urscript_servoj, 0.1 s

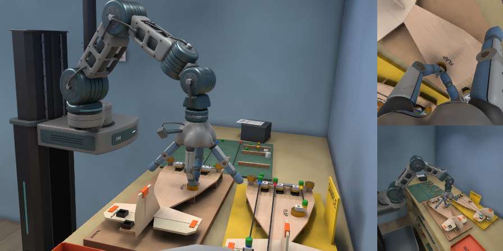R joints 63 -50 32 96 0 52 -107, 543 -240 882, 0 0 -100, -7 100 0, 9, tips 0 -14 158, 120 0 141, 0 14 157, -121 0 141. Torso joints 577. Base. Camera 849 -1126 1254, -34 91 -24, 93 35 4
servoj([1.1028, -0.8813, 0.5621, 1.6720, -0.0001, 0.9072, -1.8606])
rq_move(240)
set_thumb([0.000, -0.014, 0.158])
set_index([0.120, 0.000, 0.141])
set_middle([0.000, 0.014, 0.157])
set_ring([-0.121, 0.000, 0.141])
set_torso([0.577])
set_base([0.000, 0.000, 0.0000])

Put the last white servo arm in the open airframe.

servoj([1.1026, -0.8817, 0.5632, 1.6724, -0.0002, 0.9064, -1.8604])
rq_move(243)
set_thumb([0.000, -0.014, 0.157])
set_middle([0.000, 0.012, 0.157])
set_base([0.000, 0.000, 0.0007])
